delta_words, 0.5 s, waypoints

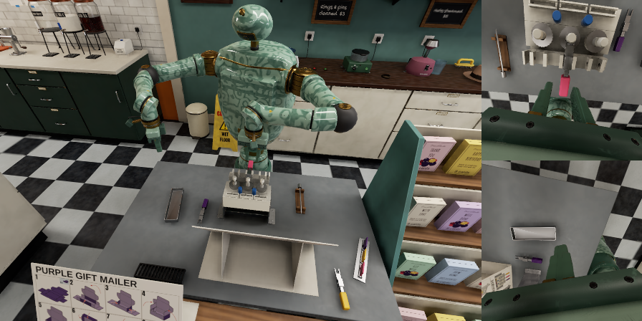R -348 614 782, 1 100 0, -27 0 96, 0. L 52 613 724, 1 100 3, -97 0 25, 33. Base. Camera 858, 0 66 76, 100 -1 0

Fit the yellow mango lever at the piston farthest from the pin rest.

R right 1 L right 1 tipaway 0 B479603368
